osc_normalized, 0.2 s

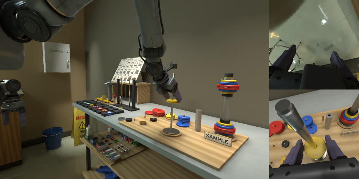R 332 -687 187, 54 -45 -71, -65 -76 0, 57. L 277 160 22, 0 0 -100, 0 -100 0, 94. Base. Camera -391 -611 309, 98 15 -12, 16 -99 1

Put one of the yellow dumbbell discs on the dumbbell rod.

[0.001, 0.004, -0.266, 0.000, 0.000, 0.000, -0.01, 0.000, 0.000, 0.000, 0.000, 0.000, 0.000, -1.00, 0.000, 0.000, 0.000]
